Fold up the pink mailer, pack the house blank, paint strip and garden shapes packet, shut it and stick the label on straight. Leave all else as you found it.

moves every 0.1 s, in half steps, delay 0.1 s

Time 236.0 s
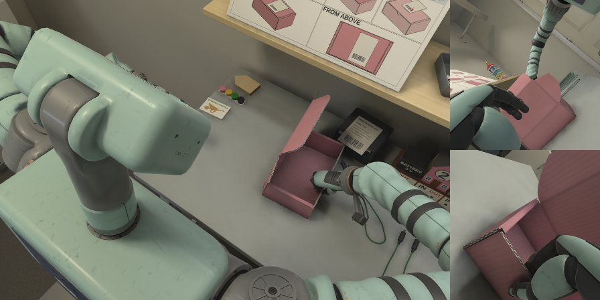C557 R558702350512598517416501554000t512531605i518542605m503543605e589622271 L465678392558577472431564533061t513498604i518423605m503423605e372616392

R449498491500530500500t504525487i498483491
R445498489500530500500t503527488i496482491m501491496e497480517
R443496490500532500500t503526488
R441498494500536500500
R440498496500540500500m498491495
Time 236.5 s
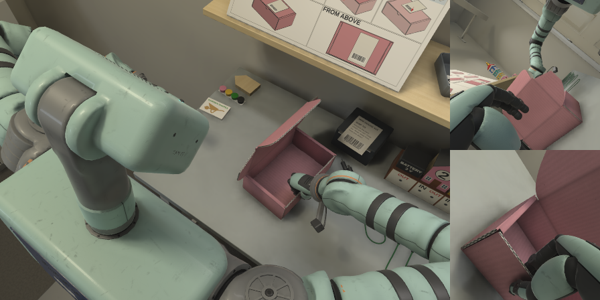C557 R543702348516598512436501576000t513531604i518540605m507542605e589623273 L465678392558576472431564533061t513498604i518423605m503423605e372616392

R439498498503542500500
R438498500503544500500t505527487
R435496503500544500500
R436498504500544500500
R438498506500544500500
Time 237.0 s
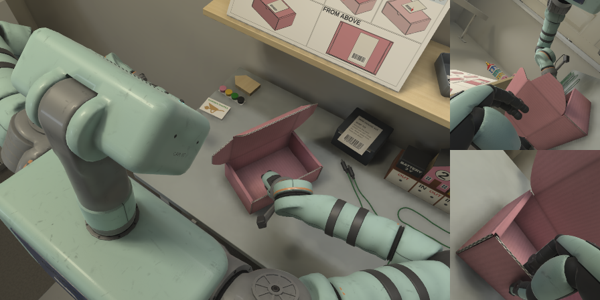C557 R526702348520598505471501596000t512531604i518540605m507542605e585641283 L465678392558577472431564533061t513498604i518423605m503423605e372616392

R440498506502542499500
R444498509502542499500m497490494e449552579
R447496512500542500500
R449496512500542500500
R453498514502540499500t506528487i497484492e435528567
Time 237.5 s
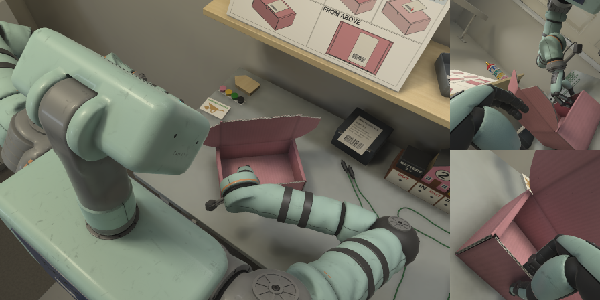C557 R511702351520598497511501599000t512531604i518540605m506542605e570656304 L465678392558576472431564533061t513498604i518423605m503423605e372616392

R459498515502538499500e439514562
R463496514500536500500
R468496514500534500500
R472496516502532499500e453478554
R476496515502530499500t507528486i497485492m498489494e458452558
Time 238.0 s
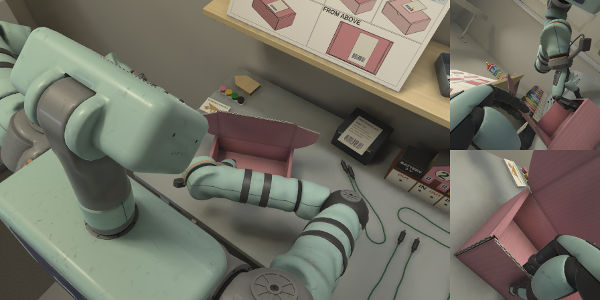C557 R500702355519598491543500590000t512531605i518540605m506542605e554656319 L465678392558576472431564533061t513498604i518423605m503423605e372616392

R481496514500528500500e465442553
R484496512501526502500e467444544
R490496510501522502500t508528486m500491495e472454533
R495496504500512500500e483474517
hold
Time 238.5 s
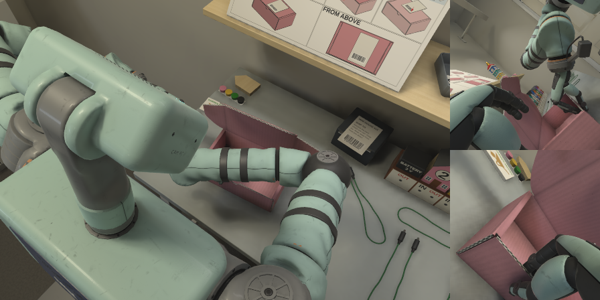C557 R496702359517598487560500580000t512531604i518540605m503542605e546643330 L465678392558576472431564533061t513498604i518423605m503423605e372616392

hold
hold
hold
hold
hold
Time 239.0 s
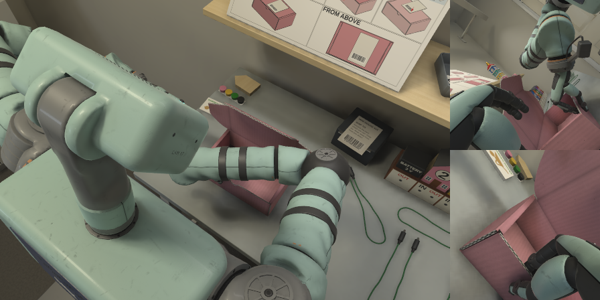C557 R496701359517598487560500580000t513532604i518541605m502542605e546643330 L465678392558576472431564533061t513498604i518423605m503423605e372616392

hold
R502496496t503515495i498491496m501496498e500492503
R501490494t499500500i500499500m500499500e498480507
R499472496t500499500i500501500m500501500e497456512
R499452496500498500500t501499500i501501500m500502500e498434514
R502444496500486500500t501499500i501504501m500502500e511438505
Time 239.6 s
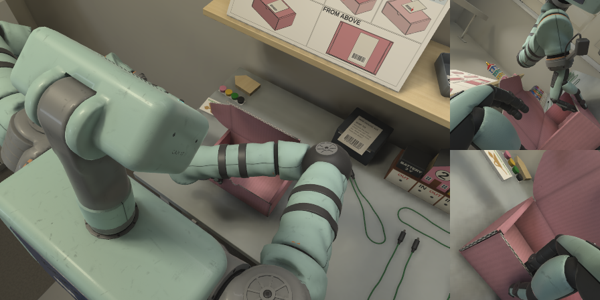C557 R497698358517598487560500580001t512529605i518541605m502543606e546633332 L465678392558576472431564533061t513498604i518423605m503423605e372615392

R506446495501470502500t501499499i501505500m500503499 L502490499499500498500t500502500i500498500m500498500
R521462495504452502500t501493499i501514499m500510499 L518456511496496488500t500505500i500495500m500495500
R532482494506440505500t501488499i500522499m500515500 L537418523492494476500
R540490493508436507500t500483499i499524496m501516500 L550410518490494470500
R542494494509436506500t500483500i499520499m501516501 L558418508492492469500
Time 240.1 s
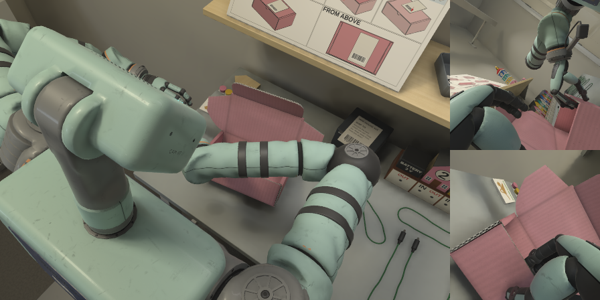C557 R501688358517599497524499597024t513519604i519557605m502555605e564639318 L470667396568568471438573528070t512502604i518419606m503419605e373615393

R546512501506434501500t499483500i499515500m501518500 L562434494491492467500
R549530509502434493500i499510501m500514500 L565450480492492469500t500498500i500502500m500502500
R552540514500434490500t500495500 L558478475499494478500t500494501
R552548514497438490500i500502501 L552500469507498485500t500498500
R543566511498462494500t500501500e517506465 L548510467510500490500e538532522
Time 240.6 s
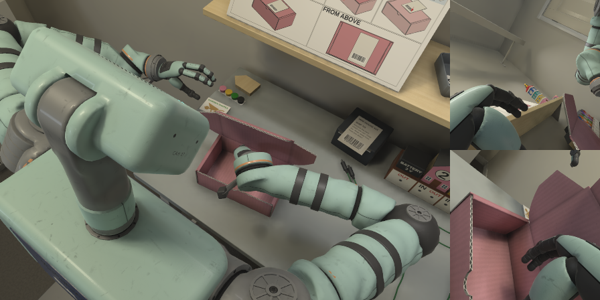C557 R514695361518598510463497593063t513501604i518577605m503576605e580641296 L487655393583548473457587522066t513500604i518421606m503420605e380623398

R530584508m500501500e500536480 L547512466513500491500t500499500i500502500m500503500
R515574504 L554516463519500486500t500496500m500502500
R504552499 L559518462524500482500t501488500i500507500m500504500
R499526496 L544514473524498485500t500499500i499500500m500501500
R502524496 L522510486522498486500t500490500i500506500m500505500
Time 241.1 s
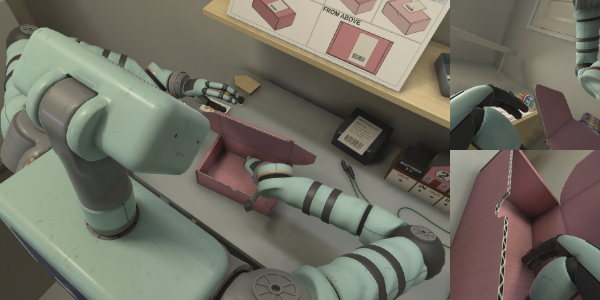C557 R519710363518598512453498588063t511501604i516576605m503577605e579648293 L502659384589541480468587538056t513493604i518425606m503423605e391634402

Rt503501501i502500500 L509510491537502480500t500502500i500501500m500503500
Rt504501501 L499512491556502471500t500499500
L497514492563502471500t500500499i500500499
Rt505502501i503501500 L499514496561500475500t500492500i500504500m500502500
L502514499562500477500t501480497i500512499m500506499e500500500
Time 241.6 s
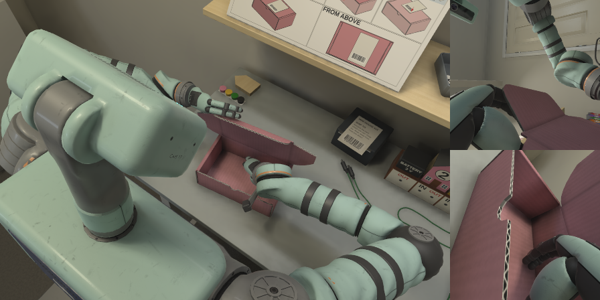C557 R519710363518598512454498589063t510500604i515576605m503577605e579648294 L503663382596526495486566574051t513491604i518427605m503426605e391640402

Rt506503501i504501500 L503516500565498480500t501477496i500515499m500509499e500496500
R505524496t506503501 L507516502561494482500t502472491i499520496m500513498e497500500
Rt506504501i504501501 L508516504559492482500t499510502i500498501m500501501
Rt507504501i505501501 L505514504557490483500m500500501
Ri505501501 L505518504550488483500i501488502
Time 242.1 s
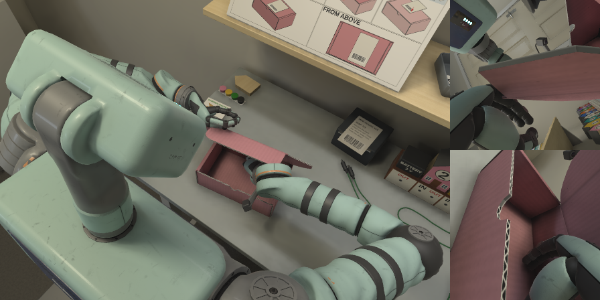C557 R519710363519598511454499589063t510502604i516577605m503577605e579648294 L504665382599508509490516598020t513472602i517441604m503436604e390639401

L506518505531492488500i502493500
Rt511501500i505498500 L502510506508496494500
Rt511501500 L482496506481498511500t500506500i501494500m500496500
Rt511502500i504498500 L456484505457500526500t500503500i500497500m500498500
Rt511503501i503499501 L435478510444500536500t500507500i500492500m500493500
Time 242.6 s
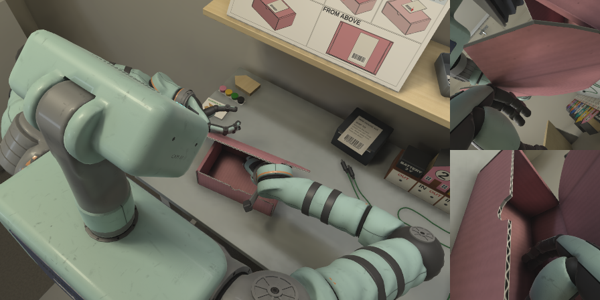C557 R520710363518598512453498588063t511501604i519577605m503577605e579648294 L501667383599509513486509599043t512488605i518430605m503434605e386636400

Rt511504501i502499501 L420478516442500540500t500503500i500497500m500497500
L417484526444500539500t500507500i500492499m500493500
L424490531449500535500t500507500i500493499m500493500
Rt512504501i502498501 L452494523469502522500i500497500
L486496508489502508500
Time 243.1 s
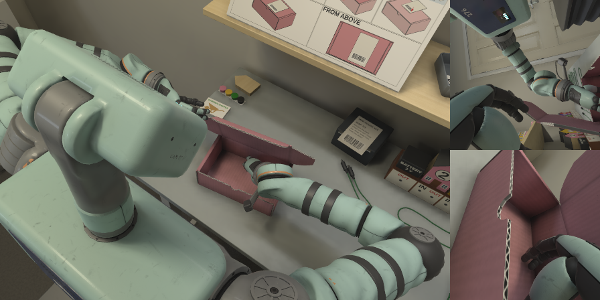C557 R520710363518598512453498588063t511501604i519577605m503577605e579648293 L480665389590545501475549584060t512496605i518421605m503425605e375620395

Rt513505501i501498501 L501498502i499503501
hold
Li500501500
Rt509503500i500499500m500499500
Rt504507500i499496500m500497500 L503498500
Rt503513500i499492500m500495500
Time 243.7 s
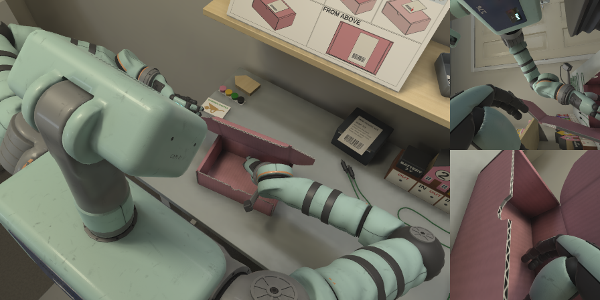C557 R520710363518598512453498588063t510501604i518577605m503576605e579648293 L479665389589546499475550583062t512498605i518423605m503423605e375620395

Rt503515501i500490501 L503498500
Rt504511501i501493501m500499500
Rt504508501i501494501m500501500
Rt505506501i501495501m500502500
Rt505504500i501497500m500503500 L496496501488496501500t500504500i500497500m500496500
L480490500470490502500
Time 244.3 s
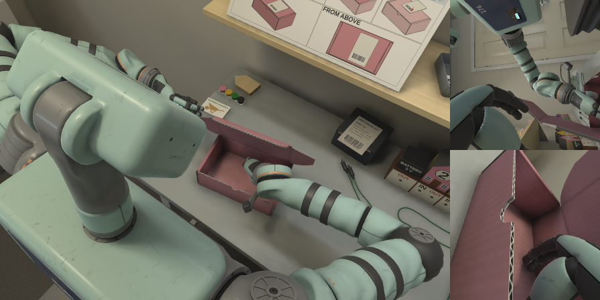C557 R519710363518598512453497588061t508502604i516577605m503574605e579648293 L479664389589546499475551582062t512498605i518423605m503423605e375620395

Rt505503500i501498500 L470484497458486506500
Rt505503501 L466484495453484507500
Rt505502501 L478486494452484505500
Rm500501500 L496490491454484504500
L507492490454484504500
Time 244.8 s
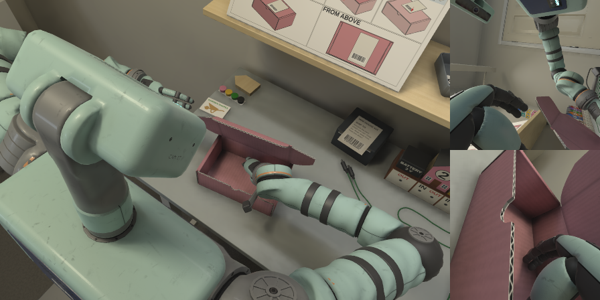C557 R519710363518598512453498588063t508501604i516577604m503575605e579648293 L472661387588548492462578550069t512502605i518420605m503419605e369617390

Ri502499501 L512494489452484505500
L511494487455484506500e502500499
L511492487455484506500
L529496482464488504500
L560500471
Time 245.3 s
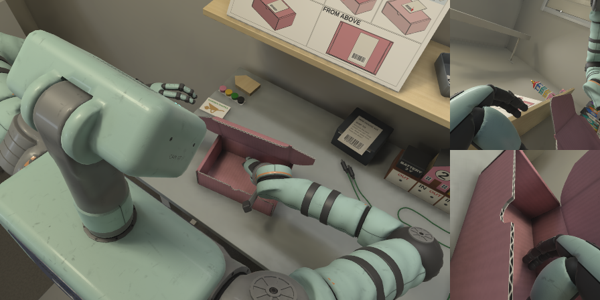C557 R519710363518598512453497588063t508501604i516577605m503576605e579648293 L475660384587546485454589507069t512502605i518420605m503419605e369619390

L580502464500500497500
L584502463511500495500
Rt505502501 L568502470519500491500t501496500i500503500m500504500
L539502482522500489500t501491501i500506501
L523502491523498488500t500499500i500502500m500502500e519522509
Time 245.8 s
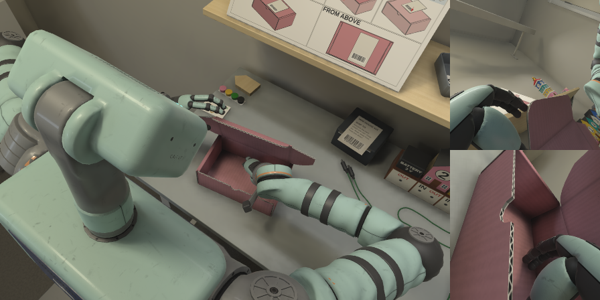C557 R519710363518598512453497588063t508501604i516577605m503576605e579648294 L493661375589543487458590511066t513500605i518422605m503421605e381634398

L518502494526498488500t500497500i500503500m500502500
L515502494526500488500t500485500i499510500m500506500
L511502495522500489500t500499500i500501500m500502500
L507502500520500490500t500504499i500497499m500499500
L504500499520500490500i500494499
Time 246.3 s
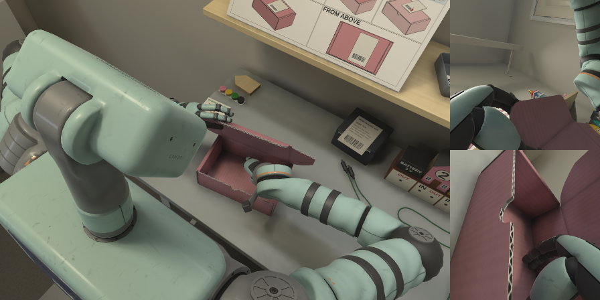C557 R519710363518598512453497588063t508501604i516577605m503576605e579648293 L497661374594535497468589531051t513491605i518428606m503426605e384639399

L504500499514500492500
L504500499508500497500
hold
hold
L507496510504500499500t500498500i500501500m500501500
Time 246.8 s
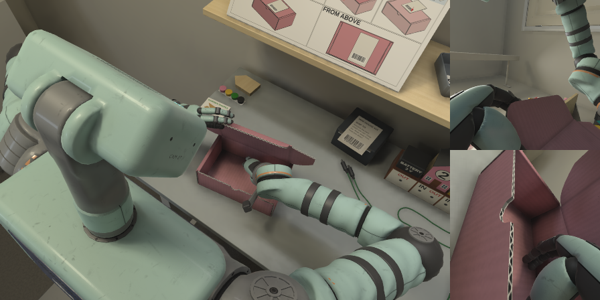C557 R519710363518598512453497588063t508501604i516577605m503576605e579648293 L498662374595531500472587540061t513498604i517424605m503424605e385640399

L513492521510500497500i500502500m500502500
L514492527509502499500t500494500i500505500
L514496527509502499500t500496500i500503500m500503500
L513500521520502497500t499493500i500505500m500502500
L509506513532504494500t500483499i500511500m500505500
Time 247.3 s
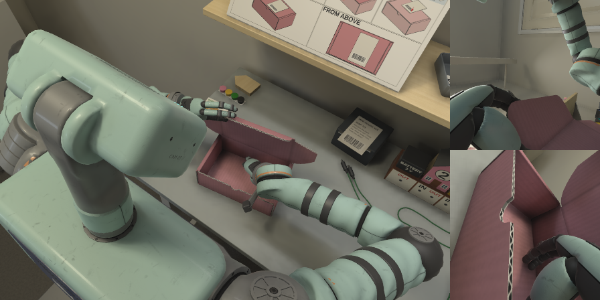C557 R519710363518598512453497588063t508501604i516577605m503576605e579648293 L500661380596529501474584548054t514494604i517427605m503426605e388637401

L508510507546504491500t500471495i500519498m500509499
L506512505549502492500t500471493i500521497m500512498
L504508505534502495500t500484496m500511499
Lt498503501i500501500m500502500
Lt497510503i501497501m500496501
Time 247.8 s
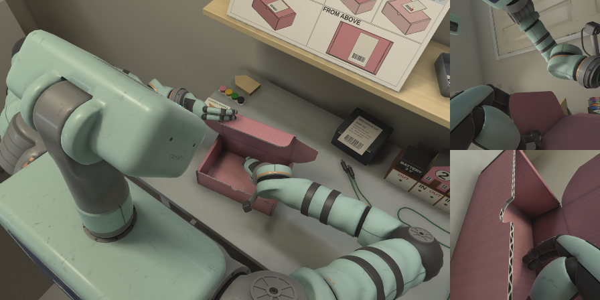C557 R519710363518598512453497588063t508501604i516577605m503576605e579648293 L501663381597522507480564574016t517469601i517442604m503439604e389637401

Lt496512502i501495501m500494501
L502500499498498501500t496512502i501495501
L501498492494488502500t496514502i501493501m500496501e491508494
L498496487490482503500t497517502i501491500m500494500
L497502492489494495500t497518501i501490500m500492500
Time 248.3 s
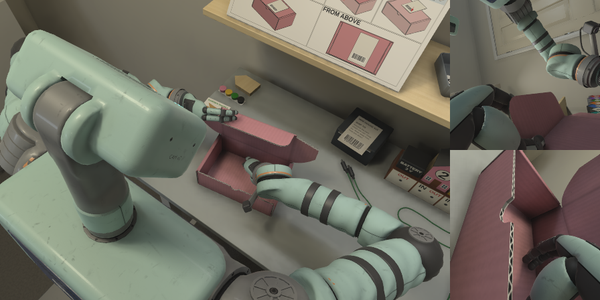C557 R519710363518598512453497588063t508501604i516577605m503576605e579648293 L501662380596523512475566571033t515479604i517435605m503432605e387638400

L500510500492510489500t498516501i501491500m500494500
L505516506493514488500t497514500i501494500
L505520506490514490500t497513499i501496499
L505524506488510494500t497512499i501498500
L505526506488508497500t496511499
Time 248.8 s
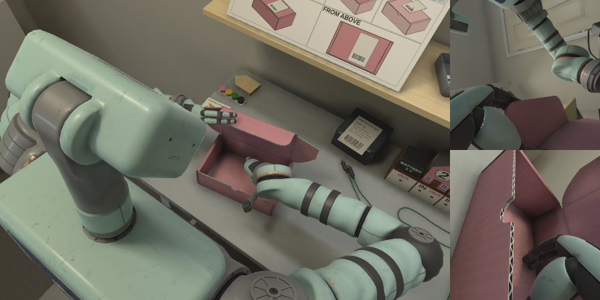C557 R519710363518598512453498588063t508501604i516577605m503576605e579648293 L501665380599515503486574565056t515493605i517423605m503426605e391643401

L503526508488504501500t496510499i501502500
L504524509489500505500
L507524510488500507500t498498500i500505501m500502500
L507522510486500508500t499488500i500510501m500504500
L506520508486498508500t500479498i500517501m500507499
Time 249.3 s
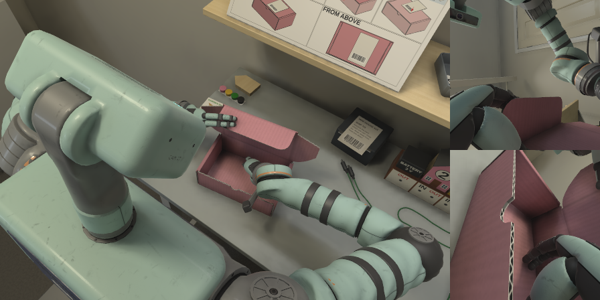C557 R519710363518598512453498588063t508502604i516577605m503576605e579648293 L501672381598517499486581556061t513497605i518419605m503426605e393647400

L505516506486498508500t501478498i500518501m500508500
L504510505491498504500t500508500i500502500m500498500
L500502503500498500500t499513501i500501500m500499501
L484492495521502492500t499519501i500494499m501494500
L467480489538504484500t500510500m501495500
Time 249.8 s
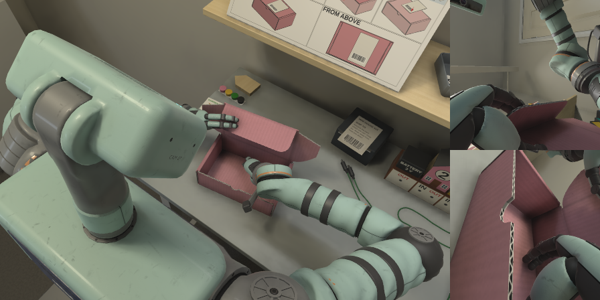C557 R519710363518598512453498588063t508501604i516577605m503576605e579648293 L501674382598520499484584552052t513490605i518425605m503426606e392648400

L453468490534502485500i499498500m500496500
L441462494520500490500m500499500
L431460504500498497500t499502500m500501500e442446485
L425466513484496505500i500502500e440440479
L421484523485496503500e444448474
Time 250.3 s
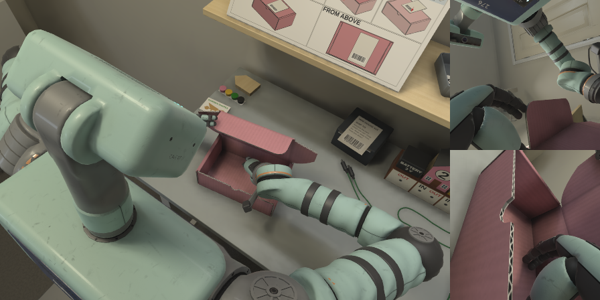C557 R519710363518598512453498588063t508501604i516577605m503576605e579648293 L485665381599512502489575566063t513498605i517422605m504422606e377635396

L421502528
L451506518t500499500
L485502506
hold
hold
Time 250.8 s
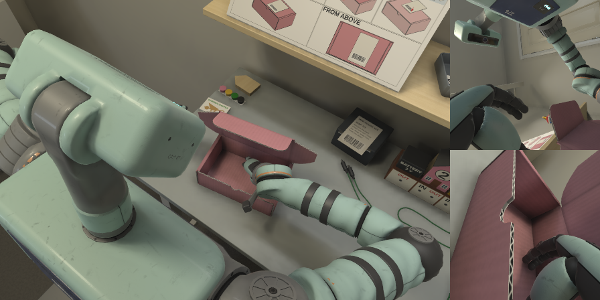C557 R519710363518598512453497588063t508501604i516577605m503576605e579648293 L472665385599513503488577562062t513498605i517423605m504423606e371630392

hold
hold
R505504496
R498488497499500498500
R468486514506502491500
R435490530511502485500t501499500
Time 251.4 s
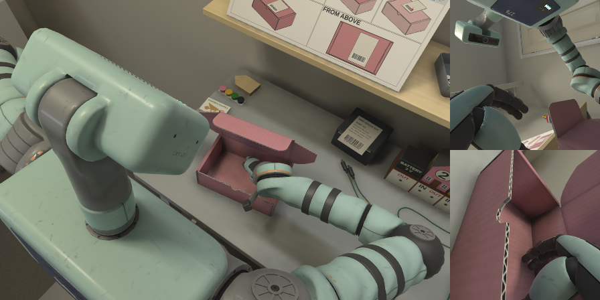C557 R517709364521597513454498589061t512503605i518577605m503576605e578649296 L472665386599513503488578562062t513498605i517423605m504423606e371630392

R428496538510502483500t500499500
R449498532508502487500
R479500515e479506525
hold
hold
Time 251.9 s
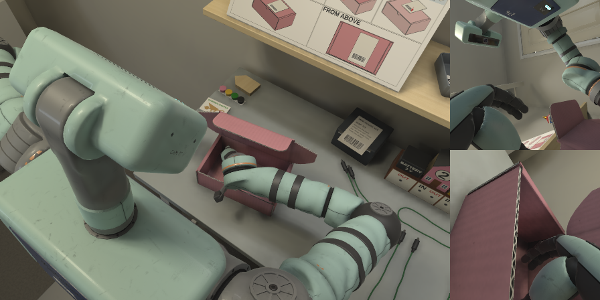C557 R507709371530594518454497589062t512502605i518576605m503576605e569654307 L472665385599513503488578562062t513498605i517423605m504423606e371630392

R500498497
hold
R500496497
R512496486500500503500
R527494473496500508500 L499498496
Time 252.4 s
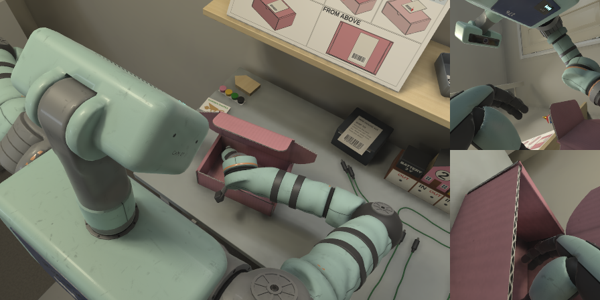C557 R507708370529594518454497589062t512502605i518576605m503576605e570654306 L472665385599513503488578562062t513498605i517423605m504423606e371630392

R511496487500500503500
R477500519505500494500
R469502532504500492500
R484500526
R505498516502504499500
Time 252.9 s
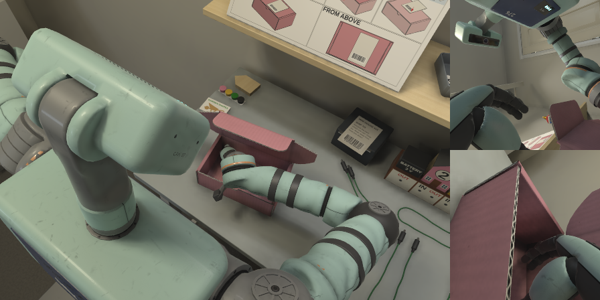C557 R505709373530593519454497589062t512502605i518576605m503576605e567655308 L472665385599513503488578562062t513498605i517423605m504423606e371630392

R517498513503506500500
R523498515501508502500
R525498517500508500500
R526498518500508500500e502490506
R524498519500510500500e502490506
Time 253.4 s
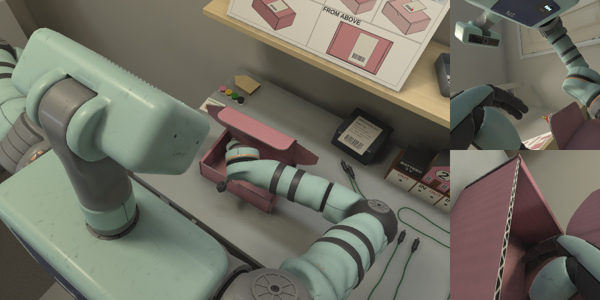C557 R511709379532593517461496592062t512502605i518576605m503576605e567653309 L472665385599513503488578562062t513498605i517423605m504423606e371630392

R517498513 L505502511505506514500
R507496502 L513510528515512531500
R505494486 L517514537520516540500
R507492472 L520514540519516543500
R519494459500498503500 L520514540520514545500
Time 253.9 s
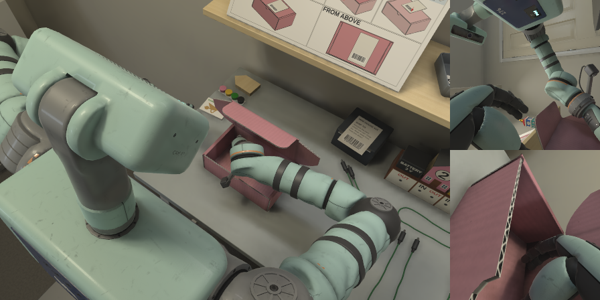C557 R514708378532593516463496593062t512502605i518576605m503576605e569653308 L475669393592539495476565572062t513498605i517423605m504423606e374624394

R535494450498496504500 L520514540522514543500
R543494447496494505500 L520514540519516543500
R544496445496492505500 L521514539519516543500
R532510462498494504500 L514510527515510531500
R513528483e504506482 L504502509
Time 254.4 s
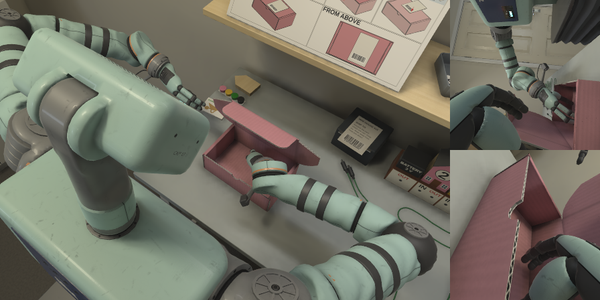C557 R523708366528595516459497591062t512502605i518576605m503576605e578649295 L479674403572570494467541585062t513498605i517423605m504423606e383619399

R499526496 L497498500502500503500
hold
R504518499t504501500
Rt506501500i502501500
hold
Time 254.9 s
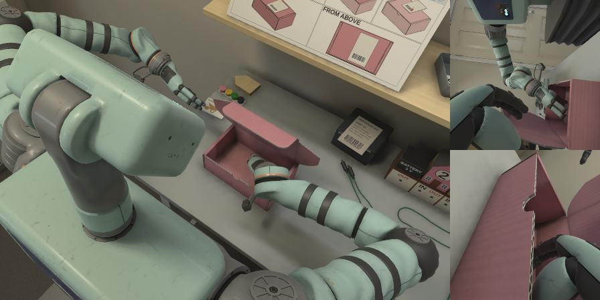C557 R523710365527595516458496591062t509501604i516576605m503576605e578650293 L478675404569572494466539586062t513498605i517423605m504423606e385618400

Rt507502500i502501500
Rt507502501i503501500 L508498497500502500500
Rt508502501i503501501 L525504494503508500500
Rt509502501 L541510492506512501500
L547514493507512500500
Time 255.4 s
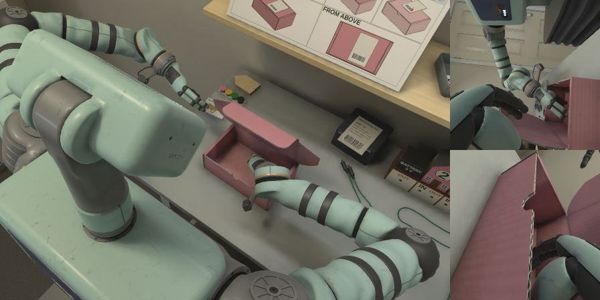C557 R524710365527595516458496591062t510501604i517576605m503576605e579650293 L483676403569572492471537588062t513498605i517423605m504423606e390620403

Rt509502501 L549512489507510500500
Rt510502501i503501500 L556506481503498500500e542504514
L558500478500486500500e529502509
Rt510503501 L543498478500484500500
Rt511503501 L527498483500476500500
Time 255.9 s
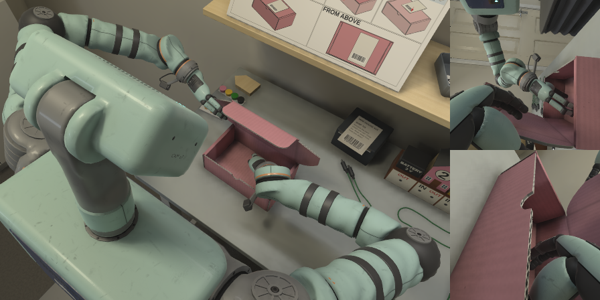C557 R524710365527595516458497591062t511501604i518576605m503576605e579650294 L497678398569572496468535588062t513498605i517423605m504423606e399622406

L515498484493452498500
L508496484486432495500
L507494482488426497500
Rt511503500 L510494480490428500500
L512494476491432501500m499500500
